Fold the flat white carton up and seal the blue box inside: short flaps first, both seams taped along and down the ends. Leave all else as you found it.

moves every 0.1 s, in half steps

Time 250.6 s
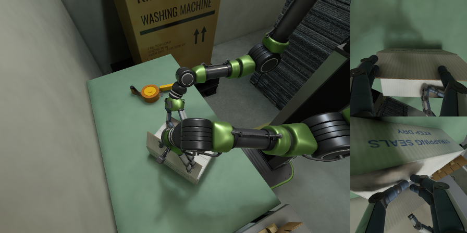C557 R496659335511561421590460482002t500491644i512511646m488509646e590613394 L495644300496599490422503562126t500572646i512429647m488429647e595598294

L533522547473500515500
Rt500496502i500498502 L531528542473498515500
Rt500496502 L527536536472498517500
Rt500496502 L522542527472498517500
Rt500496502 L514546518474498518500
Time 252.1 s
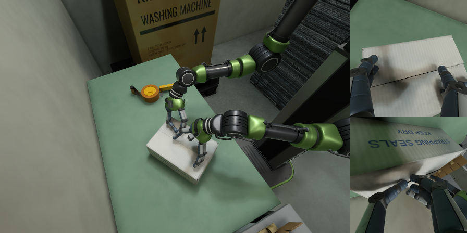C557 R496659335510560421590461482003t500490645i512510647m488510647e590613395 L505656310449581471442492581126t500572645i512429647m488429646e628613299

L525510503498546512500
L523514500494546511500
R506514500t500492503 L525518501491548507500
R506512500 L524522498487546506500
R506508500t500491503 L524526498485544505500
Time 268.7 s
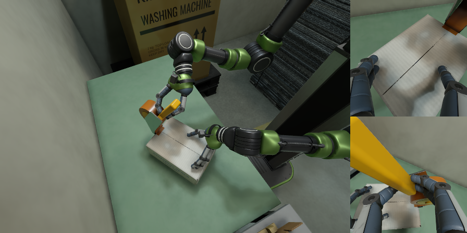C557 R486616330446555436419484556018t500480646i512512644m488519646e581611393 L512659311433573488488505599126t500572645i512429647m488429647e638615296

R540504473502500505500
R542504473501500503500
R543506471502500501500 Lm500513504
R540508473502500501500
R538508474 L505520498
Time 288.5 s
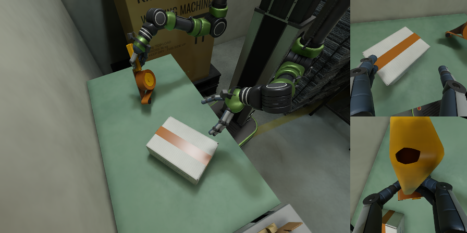C557 R446634416462592491548528583016t500481645i512515645m488514646e549615472 L528632335430571490487500599126t500574646i512427647m488427647e623615387

R500590513488504473500
R491580516487504470500
R481572518486506469500i500479491m500482492
R472562521483506465500
R468554523483508465500
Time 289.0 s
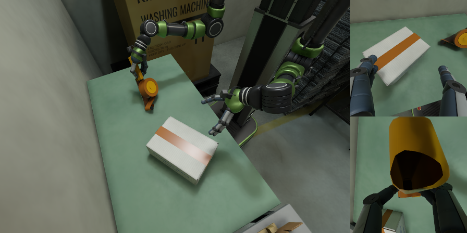C557 R443651419482597483556524579016t500481645i512515645m488514647e545615471 L528632335430571490487500599126t500574646i512427647m488427647e623615387

R464548525485508464500
R462548527486510465500
R462550527488510466500
R464552525491512468500
R466554525493512470500
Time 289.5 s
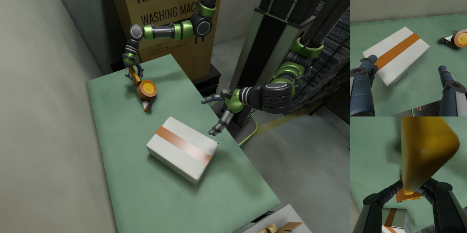C557 R435663424505596474567516572016t500482644i512516646m488515647e531612469 L528632335430571490487500599126t500574646i512427647m488427647e623615387

R470556523496510469500
R476558522494510468500i500477489m500480490
R480558520493508470500
R487554518493508470500t500523489
R490548513493506472500
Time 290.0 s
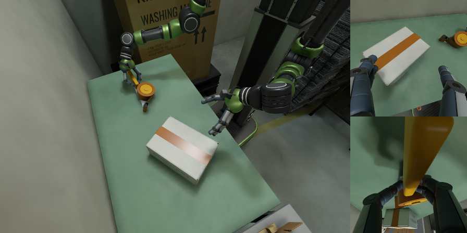C557 R431675428525591467574504567016t500483644i512517646m488515646e515606469 L528632335430571490487500599126t500574646i512427647m488427647e623615387

R496540509494506475500
R498532509494504481500
R501524508495504486500i500476488m500482492
R502516504497502490500
R503508502
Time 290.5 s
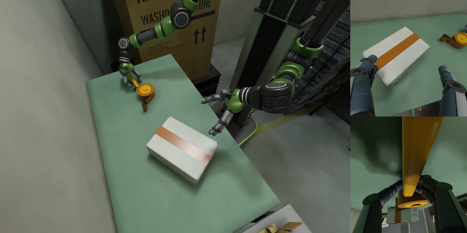C557 R430681429536585462576497565016t500482644i512516646m488514645e504600470 L528632335430571490487500599126t500574646i512427647m488427647e623615387

hold
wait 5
Rt500524489i500476488m500483494
hold
hold
R504500501t500513496i500487495m500491497
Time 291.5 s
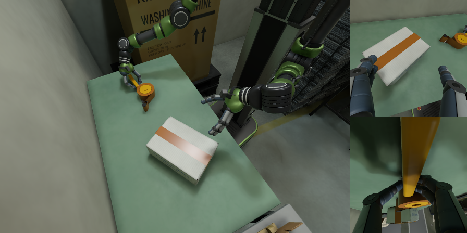C557 R430681429536585462576497565016t500482644i512516646m488514646e503599470 L528632335430571490487500599126t500574646i512427647m488427647e623615387

R504502501t500499500i500499500m500499500
Rt500499500i500501500m500501500
Rt500498500i500503500m500503500
Rt500497500i500504500m500504500
Rt500492500i500509500m500511500
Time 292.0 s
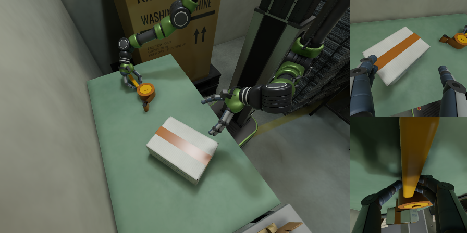C557 R431682430536586463576497565024t500478645i512520646m488518646e503599470 L528632335430571490487500599126t500574646i512427647m488427647e623615387

Rt500482500i500517500m500518500
R502494501t500479500i500521500m500523500
R499480504t500485500i500517500
R495462506m500511500
R494434511
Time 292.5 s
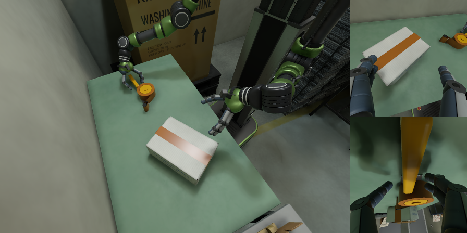C557 R430679430536586463576497565068t500457645i512542646m488542646e504600470 L528632335430571490487500599126t500574646i512427647m488427647e623615387

R495410516
R512392521
R531384528
R550384530
R561384533
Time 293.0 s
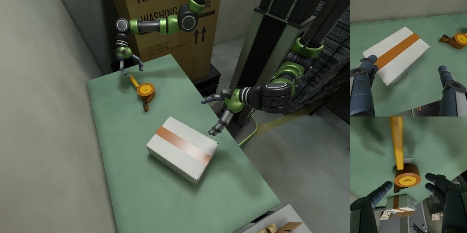C557 R434656435535586463576497565069t500457645i512543646m488543646e513605472 L528632335430571490487500599126t500574646i512427647m488427647e623615387

R563388532
R562392531
R554404528
R545420523
R531450516
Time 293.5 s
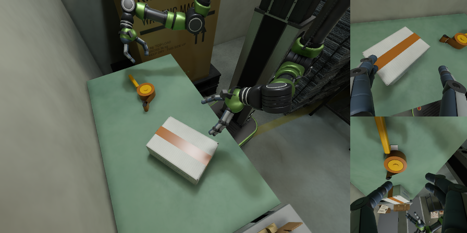C557 R445636441535586463576497565069t500457645i512543646m488543646e523609474 L528632335430571490487500599126t500574646i512427647m488427647e623615387

R517474508
hold
hold
hold
hold
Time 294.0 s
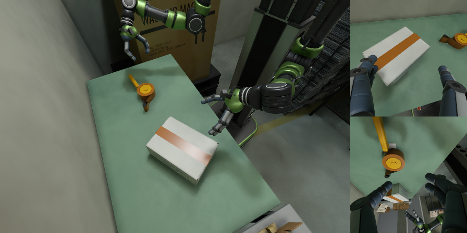C557 R447634442536586463576497565069t500457645i512543646m488543646e523610475 L528632335430571490487500599126t500574646i512427647m488427647e623615387

hold
hold
hold
hold
hold
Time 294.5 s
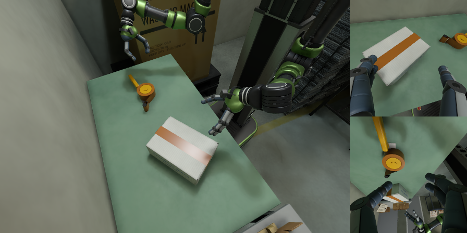C557 R447634442536586463576497565069t500457645i512543646m488543646e523610475 L528632335430571490487500599126t500574646i512427647m488427647e623615387

done
